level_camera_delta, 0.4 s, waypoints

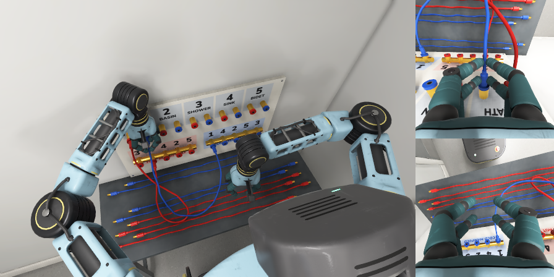R 113 727 321, -1 100 0, -99 0 -10, 28, tips 19 -22 131, 19 22 131, -19 22 131, -19 -22 131. L -194 657 442, -1 100 2, -95 0 -32, 2, tips 19 9 132, 19 -9 131, -19 -12 131, -19 10 130. Base. Camera 970, 1 82 58, 100 -1 0

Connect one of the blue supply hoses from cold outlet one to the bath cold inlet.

R497502507499500500501t500500500i500500500m500500500r500500500 L501501495500500500499t500464473i500547457m500545462r500456461 B501500499
